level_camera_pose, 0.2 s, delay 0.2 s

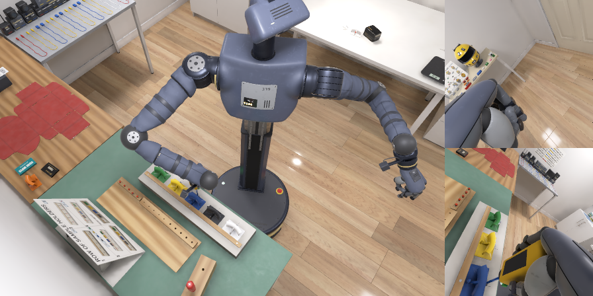R -169 1232 634, -5 100 8, -59 -10 80, 35, tips 8 18 123, 22 66 125, 4 69 126, -13 69 122, -28 87 110. L 625 1102 497, 0 100 -1, -53 0 85, 0, tips 21 -44 80, 18 -47 124, 6 -44 74, -10 -40 66, -22 -38 60. Base. Camera 1444, -3 84 55, 100 3 0
R458808409495600508441490580035t500500500i500500500m500500500r500500500l500500500 L656775374500600499447500585000t500500500i500500500m500500500r500500500l500500500 B500500500

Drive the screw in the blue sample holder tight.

R457812408495600508441491581020t511545484i498477491m501483494r500494499 L656775374500600500447500585000t501500500i499498501r500501500
